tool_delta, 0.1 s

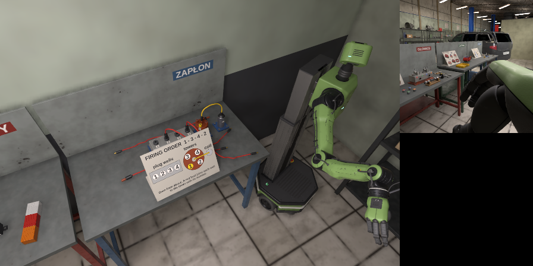R 635 916 317, 18 73 -66, -71 -37 -60, 37, tips 15 21 124, 24 73 125, 6 73 125, -10 40 66. Base. Camera 1348, -1 75 67, 100 1 0

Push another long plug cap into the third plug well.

R500500500t500500500m500500500r500500500 B498500495
